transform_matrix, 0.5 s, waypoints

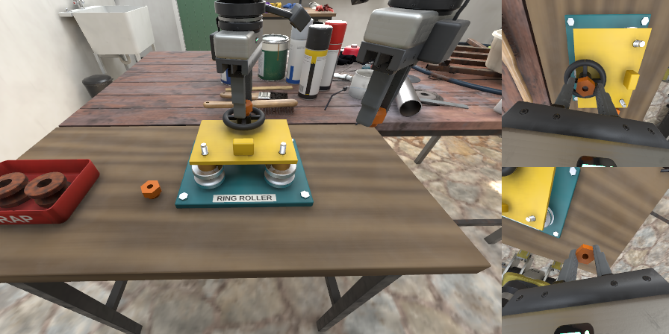R 394 -178 954, 0 0 -100, 61 -79 0, 29. L 481 14 923, 0 0 -100, -98 22 0, 39. Base. Head 0 43. Camera 123 0 1099, 73 0 -68, 0 -100 0
right matrix: 0.793 0.609 0.003 0.394 0.609 -0.793 0.000 -0.178 0.002 0.002 -1.000 0.954; gripper: 0.029
left matrix: -0.217 -0.976 0.001 0.481 -0.976 0.217 -0.001 0.014 0.001 -0.001 -1.000 0.923; gripper: 0.039
base: 0.000 0.000 0.000
head: -0.001 0.752

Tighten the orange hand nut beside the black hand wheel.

right matrix: 0.793 0.609 0.002 0.394 0.609 -0.793 0.000 -0.178 0.002 0.001 -1.000 0.954; gripper: 0.000
left gripper: 0.000
